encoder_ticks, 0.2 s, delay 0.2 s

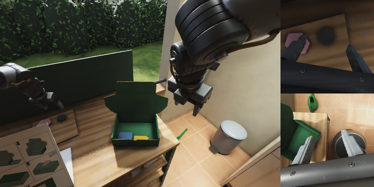R joints 141 9 -115 122 -68 27 59, 441 -139 1211, 22 -22 -95, -70 -71 0, 60. L joints 102 51 -126 66 -54 11 -64, 630 554 981, 27 3 -96, 11 -99 0, 87. Torso joints 803. Base. Head 3 39. Camera 136 4 1510, 78 4 -63, 5 -100 0
3655,2156,742,3436,1269,2359,2718,60,3208,2626,619,2794,1433,2176,1319,87,803,0,0,2048,2080,2491

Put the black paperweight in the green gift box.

3656,2157,743,3439,1269,2358,2721,60,3072,2594,633,2719,1535,2171,1316,80,803,0,0,2048,2080,2491
